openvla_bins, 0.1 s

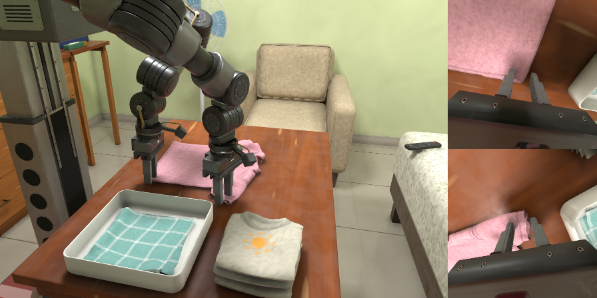R -1 117 882, 0 90 44, -54 37 -75, 33. L -205 76 970, -5 92 38, -15 37 -92, 30. Camera 510, 0 -90 -44

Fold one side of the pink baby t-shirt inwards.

128 129 128 128 128 128 77 128 129 128 128 128 128 70
